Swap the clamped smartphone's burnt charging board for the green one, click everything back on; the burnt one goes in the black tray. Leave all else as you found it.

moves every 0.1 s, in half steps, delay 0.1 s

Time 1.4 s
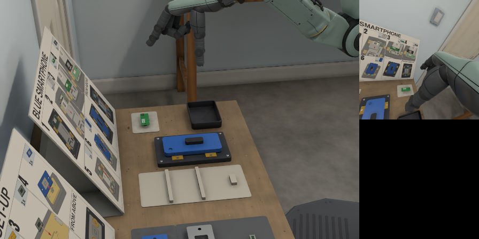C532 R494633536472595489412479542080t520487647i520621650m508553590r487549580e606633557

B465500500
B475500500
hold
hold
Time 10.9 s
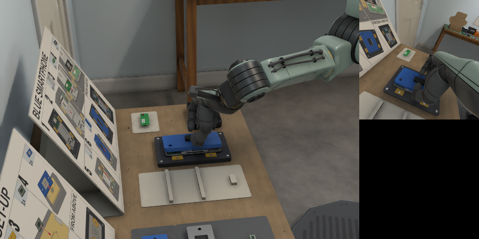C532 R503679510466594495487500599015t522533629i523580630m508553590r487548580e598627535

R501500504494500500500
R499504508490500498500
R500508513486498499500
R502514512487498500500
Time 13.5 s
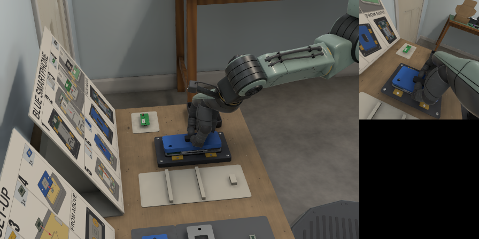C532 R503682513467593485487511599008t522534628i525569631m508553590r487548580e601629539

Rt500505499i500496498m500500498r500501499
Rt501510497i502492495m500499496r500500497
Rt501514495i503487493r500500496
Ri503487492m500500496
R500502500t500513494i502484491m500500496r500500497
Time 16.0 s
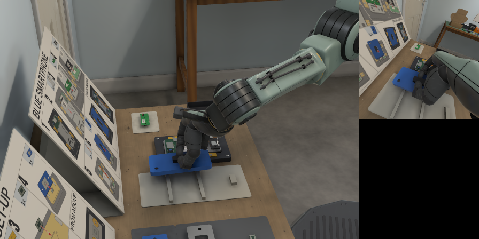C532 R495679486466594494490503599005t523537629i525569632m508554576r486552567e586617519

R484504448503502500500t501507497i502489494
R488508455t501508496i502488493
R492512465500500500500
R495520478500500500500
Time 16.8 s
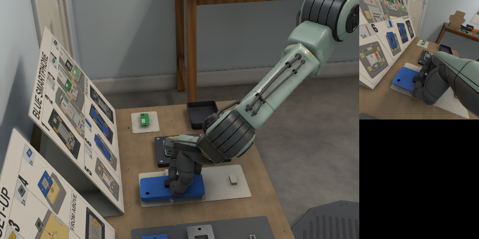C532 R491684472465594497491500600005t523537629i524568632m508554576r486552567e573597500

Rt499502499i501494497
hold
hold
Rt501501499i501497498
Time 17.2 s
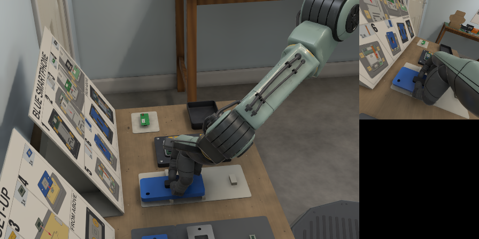C532 R491684472465594497491500600005t522537629i524568632m508554576r486552567e573597500

Rt501500500i501500500
Rt500499500i500501500
Rt500499500
Rt500499500i500501500
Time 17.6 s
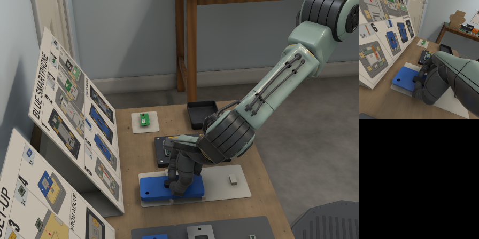C532 R491684472465594497491500600007t523536629i524570632m508554576r486552567e573597500

Rt500498500i500501500
Rt500497499i500502499
hold
R500494500t500500499i499503500m500499503r500499503
R500484500t500503501i499503500m500499507r500499506
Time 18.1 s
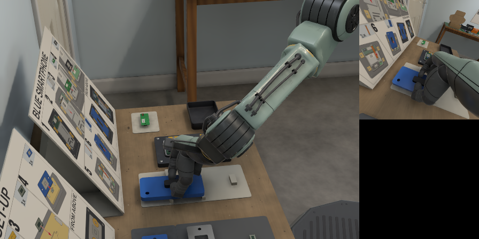C532 R491684472465594497491500600011t523532628i524572631m508554576r486552567e573597500

R501480507502500499500t500504500m500500507r500499506
R504482517502500496500t500504500i500501499m500500507r500499506
R508490538501500492500t500503500m500499506r501499505
R514496559500498487500m500500503r501498505
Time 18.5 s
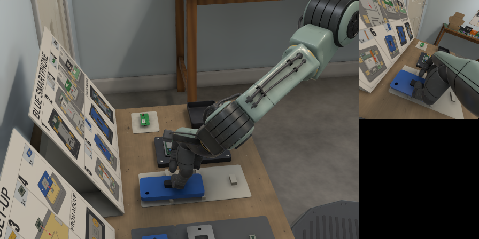C532 R492680475468595497491500600008t523537629i524575631m508553585r486550575e575602504

R518500577501498483500m500500503r500498504
R521500587503498482500
R522500594503498479500r500500501
R522500594505498478500m500500501
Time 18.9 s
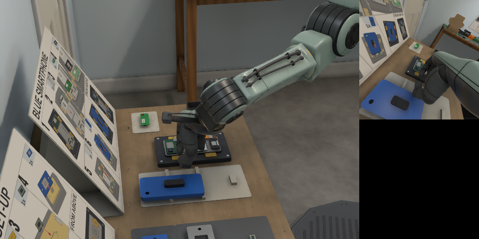C532 R497680492481598498490500599007t523538629i524575631m508553588r486548579e580613517

R521502590503498479500
R520504583503498482500
R517506570503498485500
R512512548504500489500
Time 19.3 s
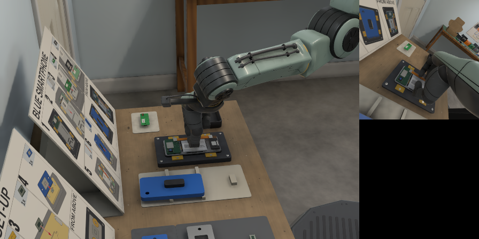C532 R503680511496600499488501599006t523538629i524575631m508553589r487549580e585620528

R506520526502500493500
R502524512502500496500
R501520504
R500512500
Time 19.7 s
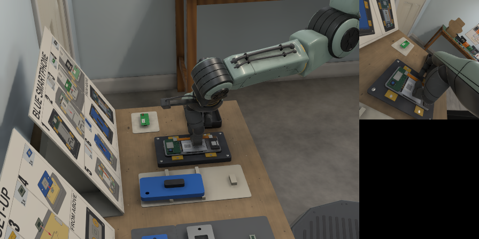C532 R504684517500600500488500599006t522538628i524575631m508553589r487549580e585621532

R502510499
hold
hold
Rt500498502
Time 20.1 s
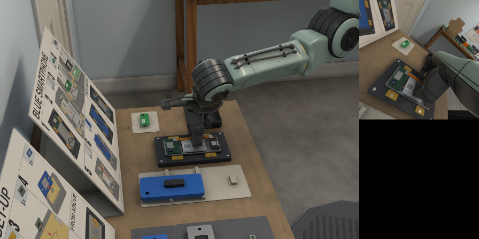C532 R504685516500600499488501599005t522539627i524575631m508553589r487549580e585621531

R501508502
Rt500498503
Rt500498503
hold
Rt500497503
Rt500501501i500496500
Rt500503501i500495500
hold
Ri500495500
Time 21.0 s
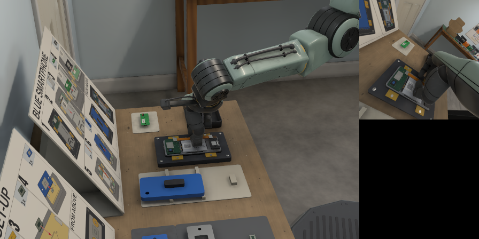C532 R504685516500600499488501599003t522540628i524572631m508553589r487549580e585621531

Ri501495500
Rt501502501i501495500
Ri501495500
Rt500503501
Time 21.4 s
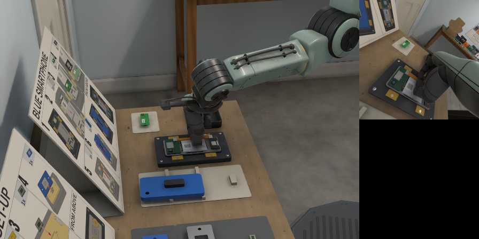C532 R504685516500600499488501599000t522543627i525566631m508553589r487549580e585621531

Rt500499502i500499500
Rt501500500i500498498
Rt501502499i501496497m500500496r500500497
Rr500500496
Ri500497499m500500496
Rm500500496r500500497
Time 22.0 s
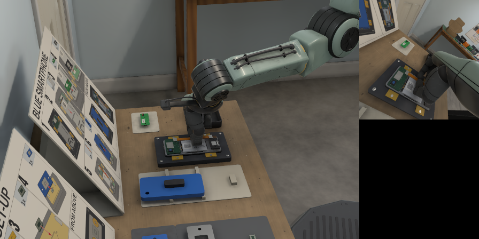C532 R504685516500600500488501599000t522543627i526563630m508553586r487549577e585621531

Rm500500496r500500497
Rm500500496r500500497
Rm500500497r500501497
hold
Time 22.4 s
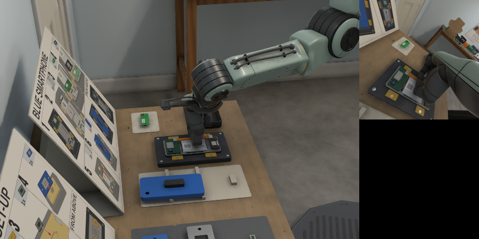C532 R504685517500600500488500599000t522543627i525563630m508553581r487549573e585621531

R501504502
R501502502
R500500500
hold
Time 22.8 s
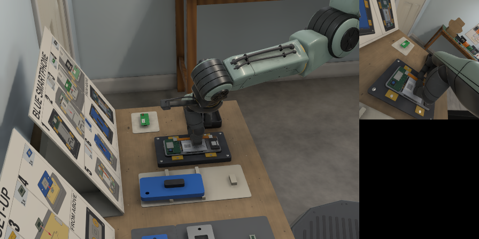C532 R504685517500600500488500599000t522542627i525563630m508553580r487550571e585621531

R500498500
hold
R500496500t500504499r500501499
R500494500
R501490502
R501486502t501505498i501496499
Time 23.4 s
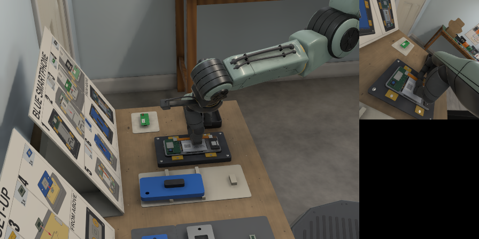C532 R504684517500600500488500599000t522543628i525563631m508553580r487551571e585621531

R501488502
R500492500
hold
hold
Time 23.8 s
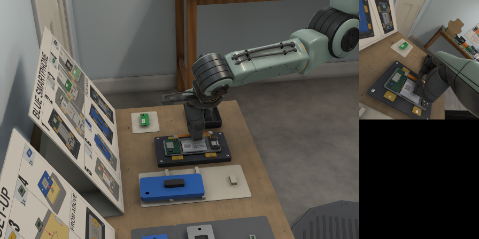C532 R504682517500600500488500599000t522544628i526562631m508553580r487551570e585621532

R499496498
R500492497
R504494486500502503500
R511498473500504503500
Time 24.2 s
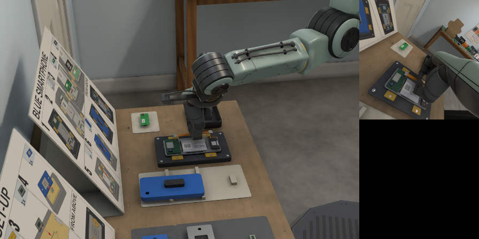C532 R504681516500600500488500599000t522544628i526562631m508553580r487551570e585621531

R518500450498506504500
R524500430495508507500
R530502417496510508500
R531506416496510508500
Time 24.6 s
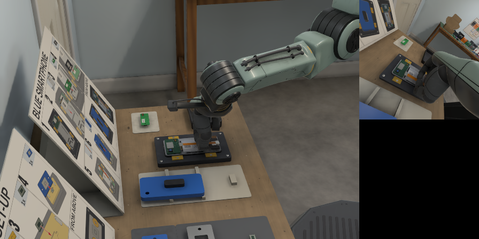C532 R508681504495600498493502600000t522544628i526562631m508553580r487551570e586620527

R526514428497508505500
R519520445495506504500
R511522467497504503500
R506524485498502501500
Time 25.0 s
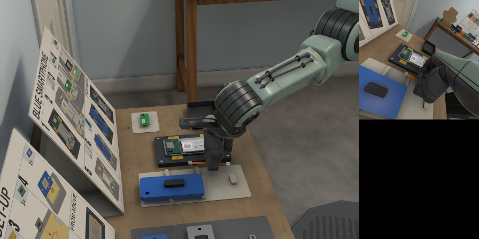C532 R513684489490599497499503600000t522544628i526562631m508553580r487551570e586617519

R502518496
R500512500
hold
hold
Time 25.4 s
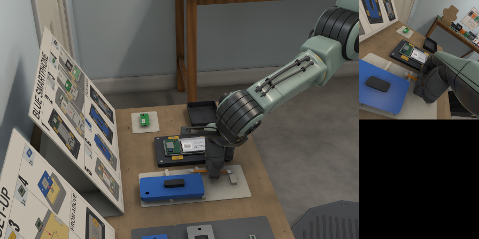C532 R513688488490599497500503600000t522544629i526562631m508553580r487551570e585616517

hold
hold
Rt500502499i500498498r500500501
Rt500497500i499506499m500500504r500499504
Rt500492500i498514499m500499508r500499507
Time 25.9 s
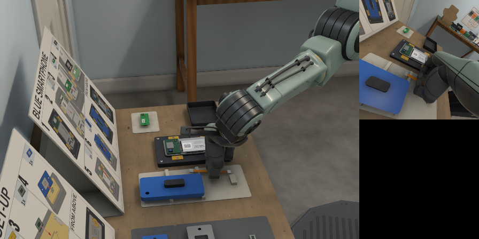C532 R513688488490599497500503600000t522544629i525562631m508553580r487551571e585616517

Rt500489502i498516500m500500508r500499507
Rt500490502i498513501m499500506r500499505
Rt500495500i498510501r500499503
Rt500499499i499507501
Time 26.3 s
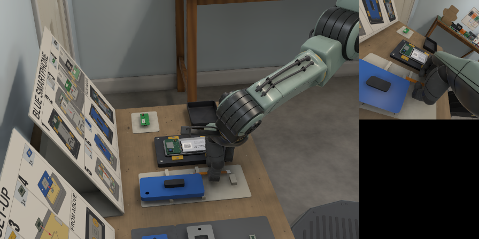C532 R513687487490599497500503600011t522534630i524576630m508553588r487549578e585616517

Rt500501499
R501496504i499506502
R501486504
R500474506500496500500
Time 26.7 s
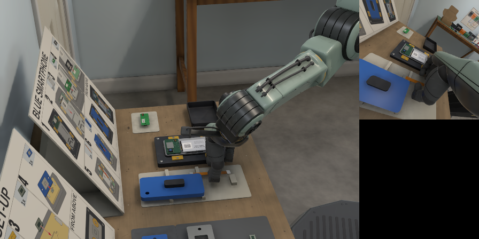C532 R513687487490599497500503600014t522533629i523581630m507552589r487548580e585616517

R501464507500486500500i500498500
R502468512502472499500i500496499
R501482520503458500500
R502494527504446502500
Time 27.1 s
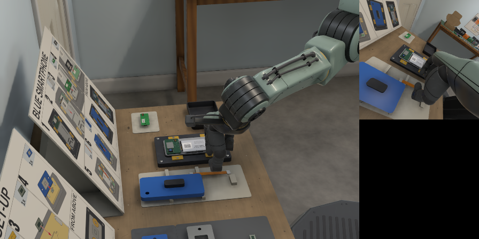C532 R514680489491600496488503599015t522533629i523582631m507552589r487548580e589619521

R503500531506436500500i500499500
R502500533506432500500
R502500533507434502500
R502502533507434502500
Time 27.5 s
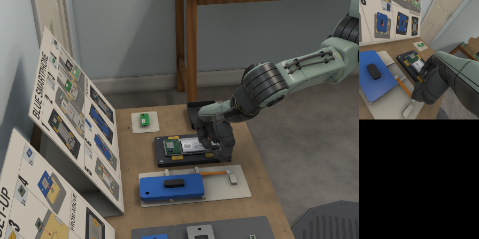C532 R514679496493600496445500584014t522533629i523580631m507552589r487548580e601628533

R502502533504434502500
R503500531504434502500
R503500531504434502500
R502502530504438502500
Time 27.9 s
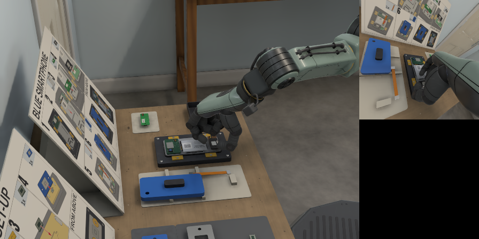C532 R515679503495600498411496546014t522533629i523580631m507552589r487548580e614632547

R500502528504444502500
R501502526504448502500
R501504520501458502500
R502510514501470502500
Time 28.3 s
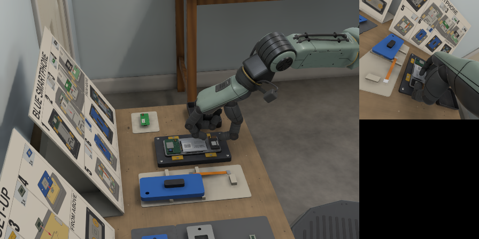C532 R515680509495600499400495503014t522533629i523580631m507552589r487548580e623634555

R501518507501484502500
R500522503500494500500
R498518501
R500512500
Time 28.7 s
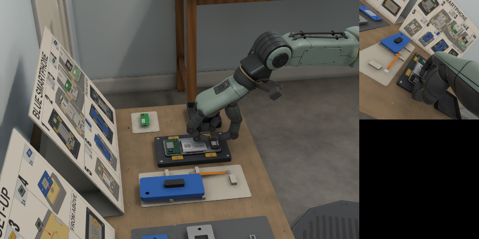C532 R515683511495600499401495488014t522533629i523580631m507552589r487548580e625634556

hold
hold
hold
hold
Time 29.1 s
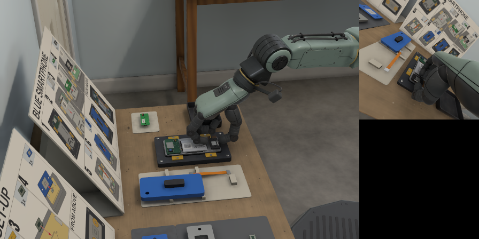C532 R515684511495600499401495488013t522533629i523579630m507552589r487548580e626634556

hold
Rt500501500i500498501
Rt500504500i500496501
Ri500495500
Rt500504500i501495500
Ri501495500
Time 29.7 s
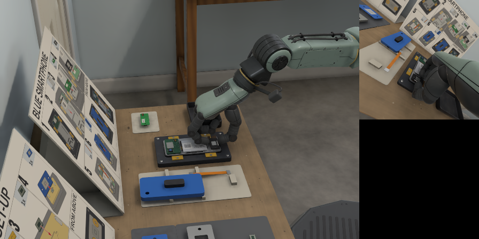C532 R515684511495600499401495488008t522536629i524575630m507552589r487548580e626634556

Rt500497500i500495501
Ri500495500
Rt500499499i500499499
R501504502t500504498i500498498m500500499r500500498
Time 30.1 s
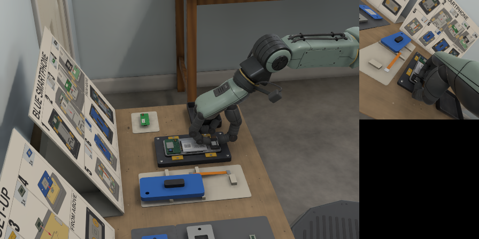C532 R515684511495600499401494488008t522534629i524571631m507552589r487548580e625634556

Rt501506498i501496498m501500496r500500496
Rt501506498i501495498
Rm500500496r500500496
Ri501494498m500500496r500500497
